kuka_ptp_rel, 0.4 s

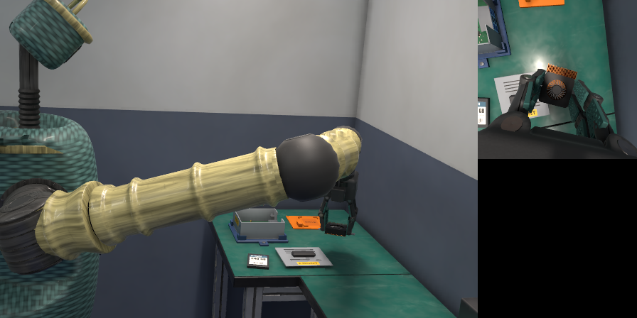R joints 112 25 73 92 110 66 2, 802 62 894, 13 25 -96, 87 -49 -1, 53. Torso joints 442. Base. Camera 146 -1425 1430, 24 94 -23, 97 -23 6

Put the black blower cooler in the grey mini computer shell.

PTP_REL {A1 5.65, A2 -5.44, A3 -2.77, A4 5.92, A5 -3.83, A6 -1.06, A7 30.95}
GRIP(41.7)
